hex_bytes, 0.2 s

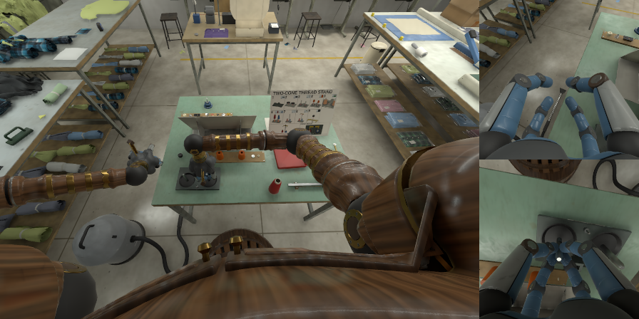R -175 790 378, 0 100 0, -82 0 57, 8, tips 0 -15 178, 14 0 179, -1 13 179, -13 0 178. L -494 733 467, -34 62 71, 45 -55 70, 44, tips 0 32 179, 32 0 179, 0 -32 179, -32 0 179. Base. Head -11 58. Camera 870, 0 85 52, 100 0 0

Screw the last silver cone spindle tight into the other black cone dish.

7FD803802807809D2BFFF800800800800800800800800800800800800800800800800800800C5C800800800800800800800800800800800800800800800800800
